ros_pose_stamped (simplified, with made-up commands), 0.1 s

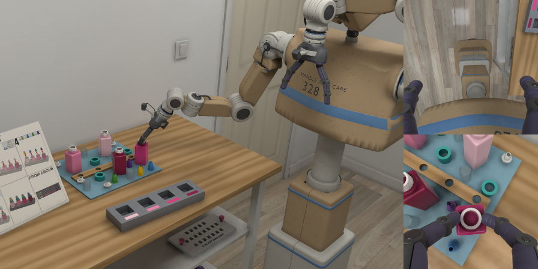R 350 -630 116, 27 -47 -84, -87 -49 0, 26, tips 0 -21 146, 0 22 147. L 283 19 509, 0 0 -100, 0 -100 0, 126, tips 0 75 146, 0 -74 147. Base. Camera 1433 673 973, -67 -61 -44, -70 71 7
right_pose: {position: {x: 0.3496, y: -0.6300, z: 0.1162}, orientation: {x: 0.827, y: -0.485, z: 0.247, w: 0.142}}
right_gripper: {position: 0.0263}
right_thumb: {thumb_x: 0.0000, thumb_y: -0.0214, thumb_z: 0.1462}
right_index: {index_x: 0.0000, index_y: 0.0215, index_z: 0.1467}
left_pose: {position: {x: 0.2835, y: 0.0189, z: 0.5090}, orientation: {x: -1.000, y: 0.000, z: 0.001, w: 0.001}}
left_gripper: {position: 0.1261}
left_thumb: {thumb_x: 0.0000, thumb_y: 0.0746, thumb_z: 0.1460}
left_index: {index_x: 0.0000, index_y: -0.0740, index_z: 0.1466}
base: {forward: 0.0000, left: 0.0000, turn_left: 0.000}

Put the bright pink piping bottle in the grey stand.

right_pose: {position: {x: 0.3495, y: -0.6301, z: 0.1163}, orientation: {x: 0.827, y: -0.485, z: 0.247, w: 0.142}}
right_gripper: {position: 0.0103}
right_thumb: {thumb_x: 0.0000, thumb_y: -0.0175, thumb_z: 0.1461}
right_index: {index_x: 0.0000, index_y: 0.0174, index_z: 0.1466}
base: {forward: 0.0000, left: -0.0001, turn_left: 0.000}
